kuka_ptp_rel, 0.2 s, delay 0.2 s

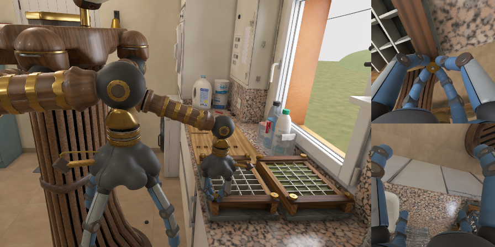R joints 74 96 -82 106 97 -96 -57, 616 -470 324, 0 0 -100, 0 100 0, 195, tips 0 -110 179, 109 0 179, 0 109 179, -109 0 179. L joints -67 92 107 95 -91 -72 122, 663 -22 110, 0 0 -100, 85 -52 0, 22, tips 0 20 179, 21 -1 179, -1 -21 179, -20 0 178. Torso joints 435. Base. Camera 895 -788 697, -41 84 -35, 89 45 4

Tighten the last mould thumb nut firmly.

R: PTP_REL {A1 0.01, A2 -0.04, A3 -0.05, A4 0.03, A5 -0.05, A6 0.04, A7 0.01}
L: PTP_REL {A1 0.09, A2 0.07, A3 0.22, A4 -0.25, A5 -0.27, A6 0.32, A7 -20.71}
L: GRIP(6.1)
